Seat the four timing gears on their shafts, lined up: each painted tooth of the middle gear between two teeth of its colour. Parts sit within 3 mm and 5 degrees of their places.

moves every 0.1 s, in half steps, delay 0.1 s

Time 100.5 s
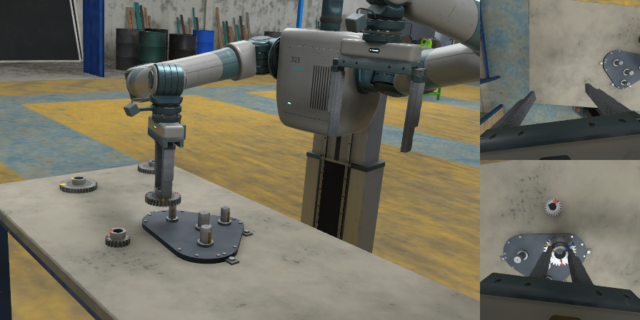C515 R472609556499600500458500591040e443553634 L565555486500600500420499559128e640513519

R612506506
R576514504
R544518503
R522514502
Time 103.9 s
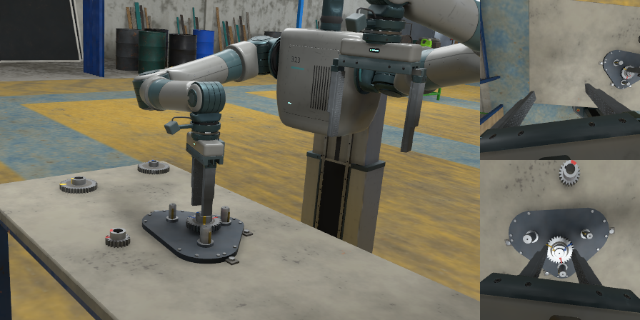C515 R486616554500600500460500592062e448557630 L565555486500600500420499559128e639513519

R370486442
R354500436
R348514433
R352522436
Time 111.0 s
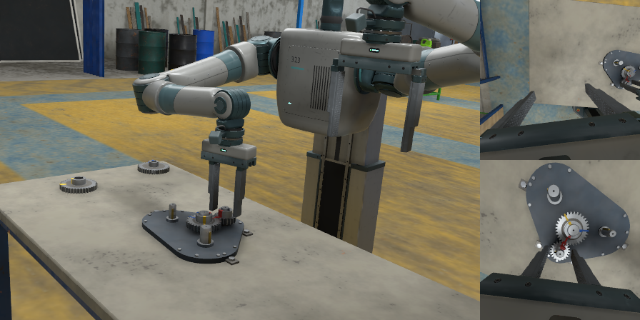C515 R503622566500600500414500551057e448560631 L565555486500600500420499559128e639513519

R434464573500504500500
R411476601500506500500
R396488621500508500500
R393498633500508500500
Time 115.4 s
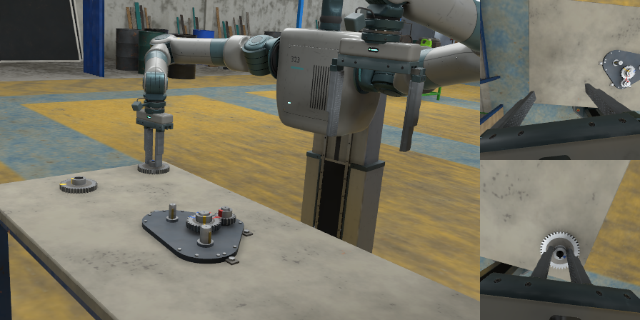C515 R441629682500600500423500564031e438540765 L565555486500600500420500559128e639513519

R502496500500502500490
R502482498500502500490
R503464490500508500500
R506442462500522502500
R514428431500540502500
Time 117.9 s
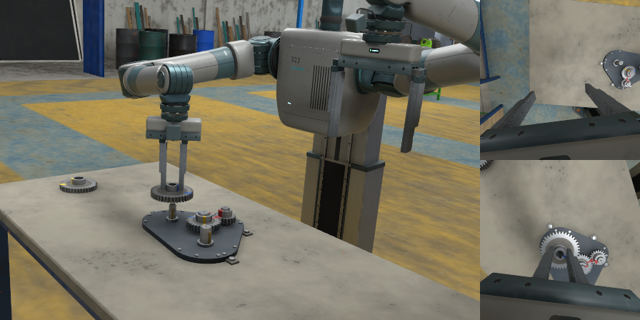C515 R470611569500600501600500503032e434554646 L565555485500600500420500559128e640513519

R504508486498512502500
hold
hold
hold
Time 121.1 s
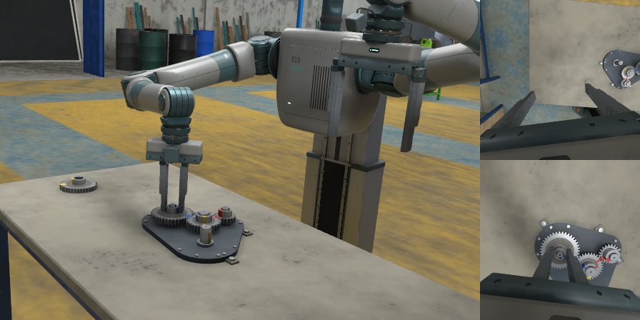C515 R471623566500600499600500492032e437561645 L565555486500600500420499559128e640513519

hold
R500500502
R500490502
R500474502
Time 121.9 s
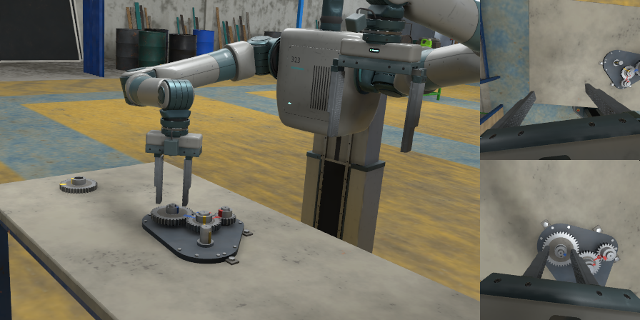C515 R469618568500600499600500492054e436559645 L565555486500600500420499559128e640513519

R394478585500492498500
R372488601500492498500
R363498610500490500505
R361504612502492500500
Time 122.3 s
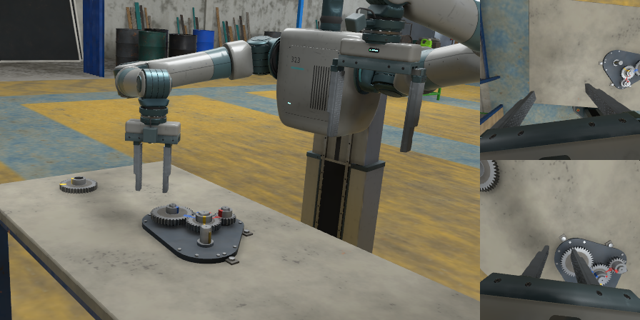C515 R453615580500600499600499495062e428556659 L565555486500600500420499559128e639513519

R361506614502490500500
R359506611502490500500
R359508613500490500505
R359508613500492500500
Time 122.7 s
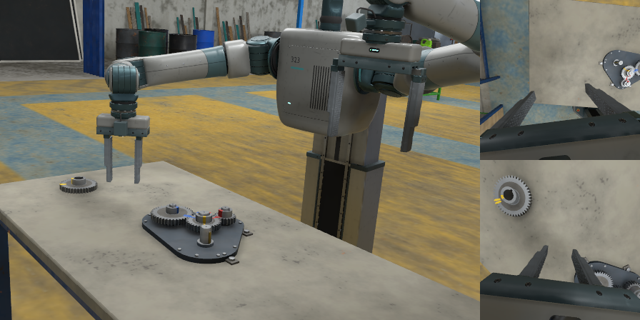C515 R429616599501600500600499502067e420554684 L565555486500600500420499559128e640513519

R359510613500492500500
R361510610500492502500
R372514603500492502503
R390516589500492502500
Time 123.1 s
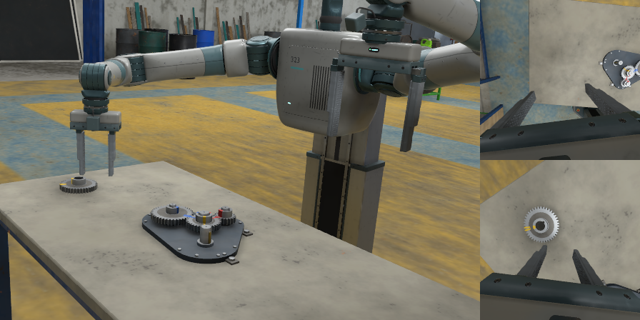C515 R407618616501600500600499506070e418553701 L565555486500600500420499559128e640513519

R416520567
R447522545
R473520525
R489514511
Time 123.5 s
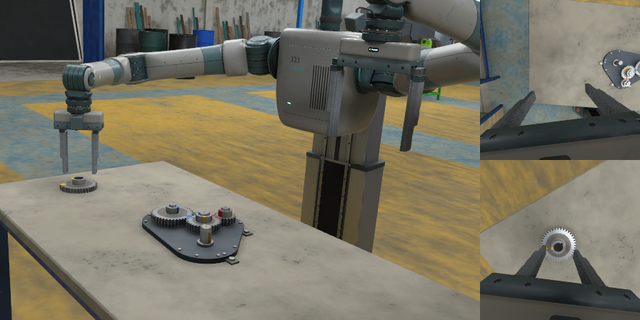C515 R397621625501600500600499508070e419553707 L565555486500600500420500559128e640513519

hold
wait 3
R502498502
hold
R502498500
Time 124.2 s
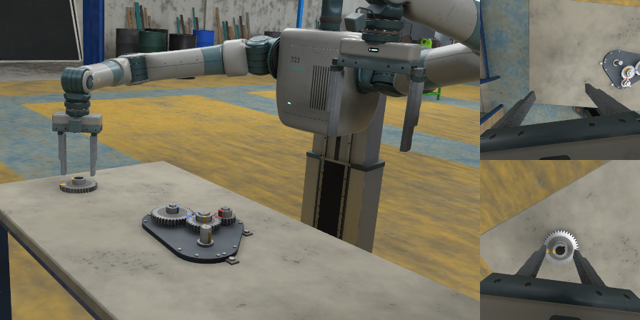C515 R396623626500600500600500508070e419554708 L565555486500600500420500559128e639513519

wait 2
R504512500
R504524502
R504532502
R502530502
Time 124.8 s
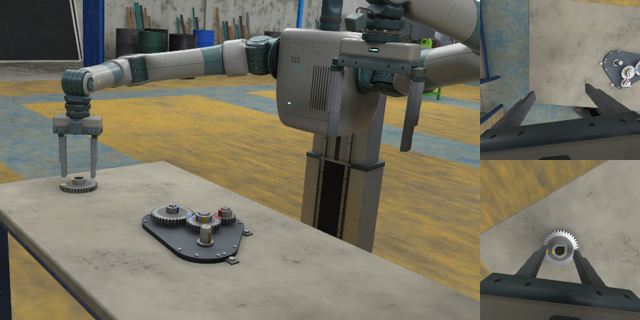C515 R396626625500600500600500508070e419555708 L565555486500600500420500559128e640513519

R502520502
R502510502500500500460
R502502502500500500460
R502500502500500500460
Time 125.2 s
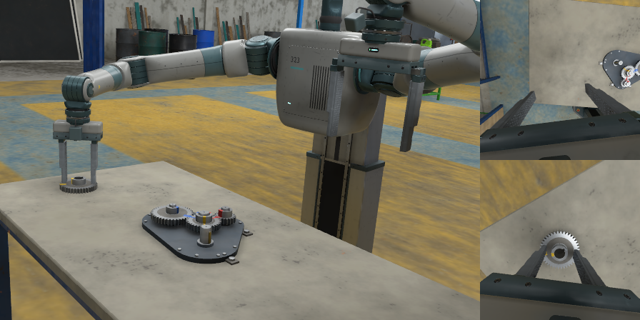C515 R396629625500600500600500508070e419556708 L565555486500600500420500559128e640513519

hold
hold
hold
R502498500500500500460
R502498500500498500490
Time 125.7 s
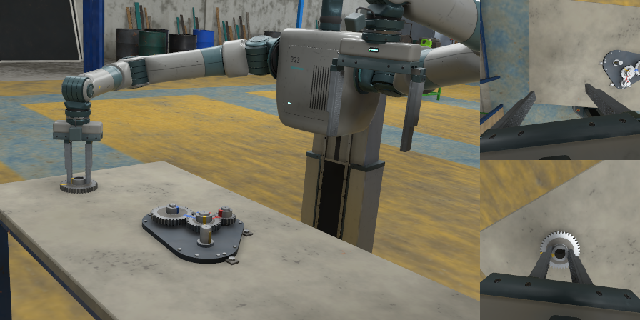C515 R396629626500600500600500508039e419556708 L565555486500600500420500559128e640513519

R502494500500500500490
R504480500500500500490
R509460495500502500500
R524432479500512500500
R547412457500524500500
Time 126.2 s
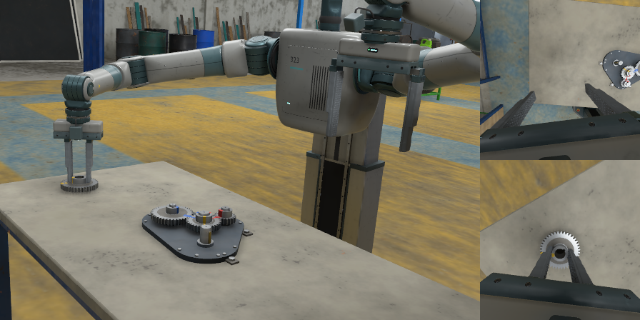C515 R396627625500600500600500508040e419556708 L564555486500600500420500559128e639513519

R578410432500540500500e495470437
R600422410500552502500
R616442394500562502500
R623460389500566500500
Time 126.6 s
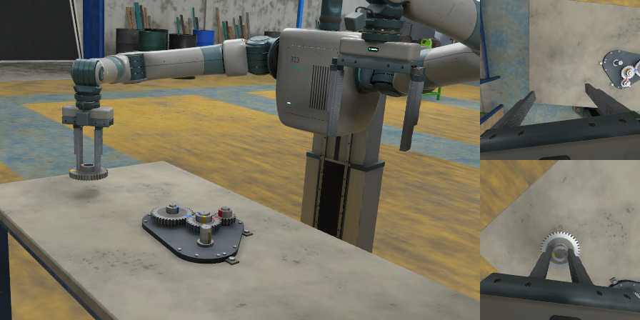C515 R408615614500600500599500486040e418552701 L565555486500600500420500559128e640513519

R625474387498568500500
R627480387498568500500
R629484385498568500500
R629484385500568500500
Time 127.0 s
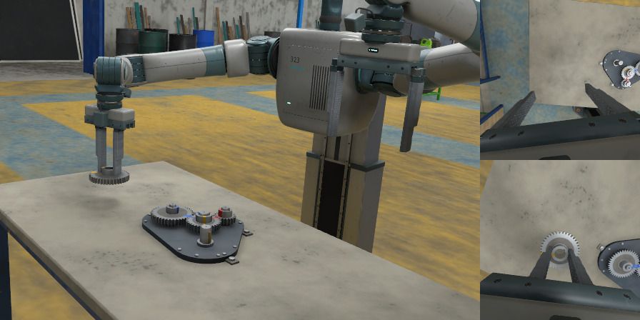C515 R427611596500600500588500452040e420552683 L565555486500600500420500559128e640513519

R629484385500568500500
R629486385500568500500
R629486387498568500500
R627486387498568500500
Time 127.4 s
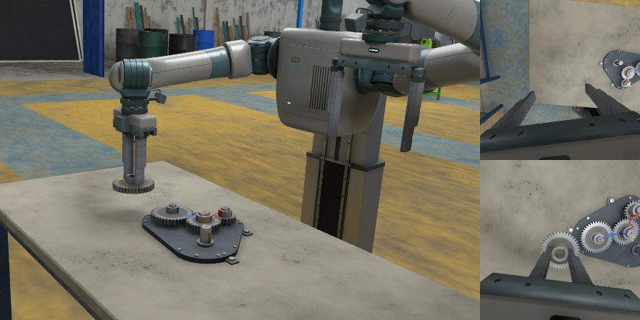C515 R446610578500600501564500423040e426554662 L565555486500600500420500559128e640513519

R627486387498568502500
R627486387498568502500
R629486387498568502500
R629486389498568500500
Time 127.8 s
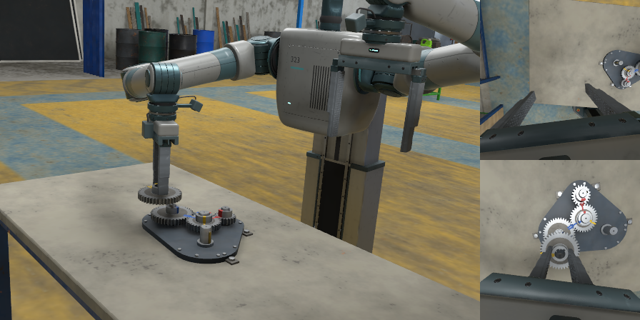C515 R466609559500600500532500405040e438555642 L565555486500600500420500559128e640513519

R622488393498566500500
R614492400498562500500
R598500414498552500500
R578506432498542500500
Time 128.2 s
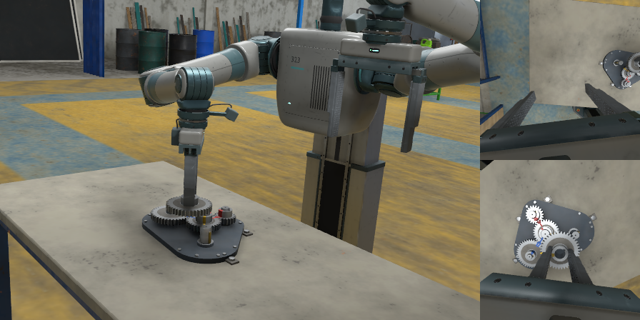C515 R487609540500600500493500400040e458554620 L565555485500600500420500559128e640512519

R553514455500528500500
R531516477500516500500
R513512491
R504502498498504500500
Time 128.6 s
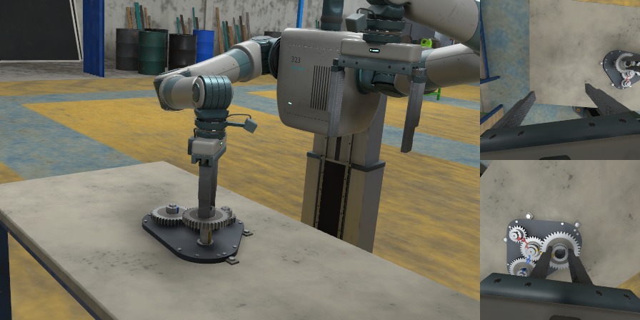C515 R493612534500600500481500402040e465555614 L565555486500600500420499559128e640512519

R500496502
hold
hold
hold
hold
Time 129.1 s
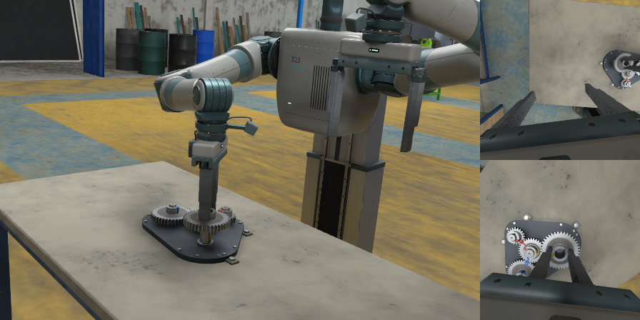C515 R493613533500600500480500402040e466555614 L565555486500600500420499559128e640512519

R499492506
hold
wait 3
R502496504
R502502502500500502500
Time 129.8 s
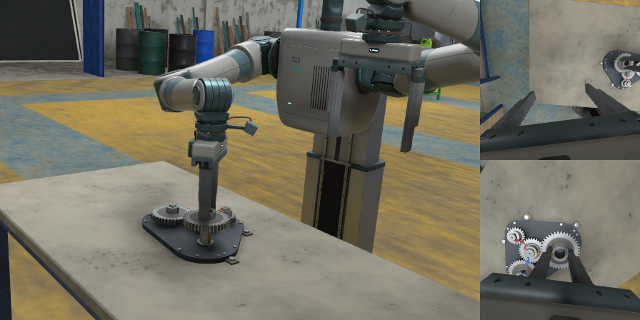C515 R493613534500600500480500402040e465555614 L565555486500600500420499559128e640512519

R502512502
R500518502
R500524504
R500524504500500500500
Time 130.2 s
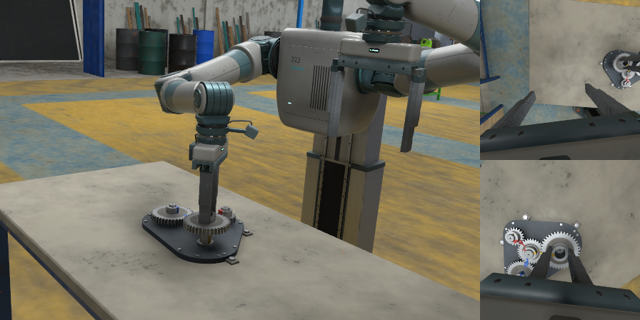C515 R493615533500600500480500402040e466557614 L565555486500600500420499559128e640512519

R500526504
R500524504
R502524504
R502520504
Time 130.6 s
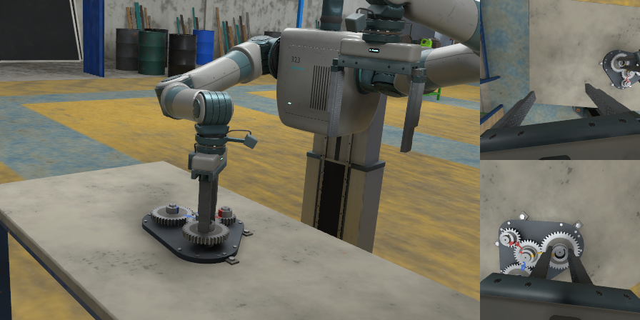C515 R493621533500600500480500402040e466559614 L565555486500600500420499559128e640512519

R502512504
hold
hold
R500502504500500500522
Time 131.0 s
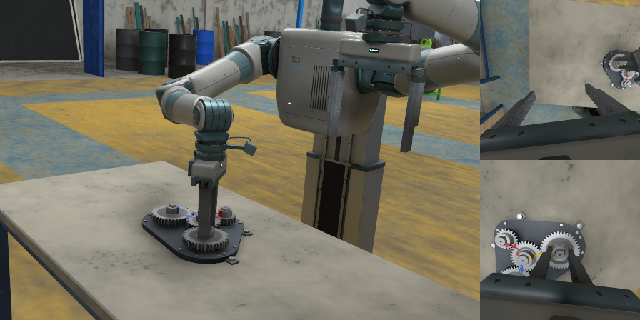C515 R493624533500600500480500402040e467561615 L565555486500600500420499559128e640512519

hold
R500502504
hold
R500496504
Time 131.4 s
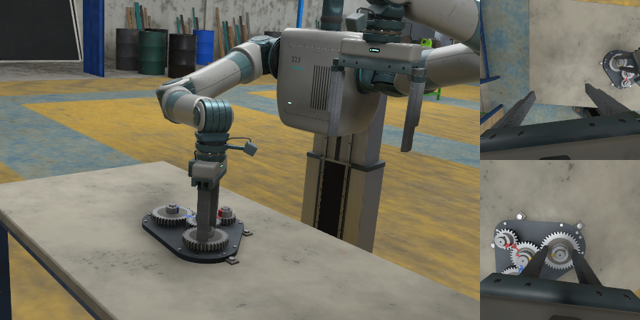C515 R493624533500600500480500402062e467561615 L565555486500600500420499559128e640512519

R500480504
R500458504
R499424510
R498394520
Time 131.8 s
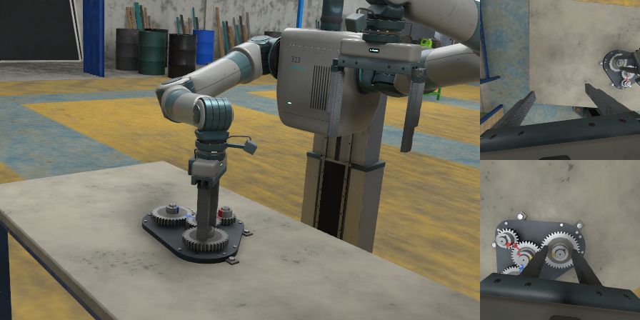C515 R493622534500600500480500402062e467560615 L565555486500600500420499559128e639513519

R493376546e456430515
R490372571e434410531
R486392589e422414548
R486418595e426422552
